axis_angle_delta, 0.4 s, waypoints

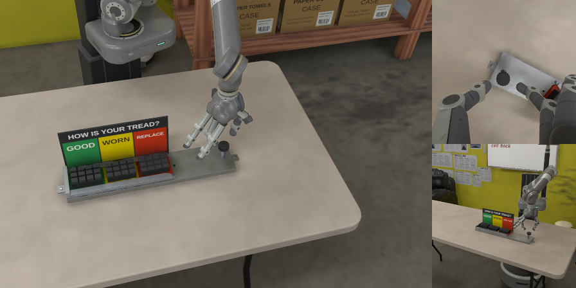R 647 37 120, 1 0 -100, 8 -100 0, 52, tips 0 -39 176, 30 122 160, 0 36 178, -30 125 157. Base. Camera 1528 -684 1301, -54 42 -73, 57 82 5

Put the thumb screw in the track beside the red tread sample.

position: 0.0 0.0 -1.0; rotation: 0.11 0.32 0.94 1.4; gripper: 5.2; thumb: 0.0 0.0 0.0; index: 0.0 0.4 -0.4; middle: 0.0 0.0 0.0; ring: 0.0 0.1 0.0
base: 0.0 0.0 0.0
